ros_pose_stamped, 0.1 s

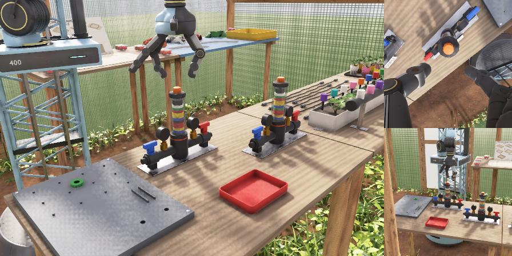R 562 369 252, -1 0 -100, -49 -87 1, 61, tips 0 -43 176, 30 124 157, 0 41 178, -30 124 157. Camera 1447 -19 459, -83 41 -37, 45 89 -2
pose: {position: {x: 0.5616, y: 0.3691, z: 0.2521}, orientation: {x: 0.967, y: -0.256, z: -0.004, w: 0.002}}
gripper: {position: 0.0610}
thumb: {thumb_x: 0.0000, thumb_y: -0.0433, thumb_z: 0.1760}
index: {index_x: 0.0303, index_y: 0.1243, index_z: 0.1570}
middle: {middle_x: 0.0000, middle_y: 0.0410, middle_z: 0.1781}
ring: {ring_x: -0.0303, ring_y: 0.1243, ring_z: 0.1570}

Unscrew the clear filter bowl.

pose: {position: {x: 0.5777, y: 0.3544, z: 0.2469}, orientation: {x: 0.948, y: -0.319, z: -0.001, w: 0.004}}
gripper: {position: 0.0622}
thumb: {thumb_x: 0.0000, thumb_y: -0.0433, thumb_z: 0.1762}
index: {index_x: 0.0303, index_y: 0.1246, index_z: 0.1567}
middle: {middle_x: 0.0000, middle_y: 0.0416, middle_z: 0.1785}
ring: {ring_x: -0.0303, ring_y: 0.1246, ring_z: 0.1567}
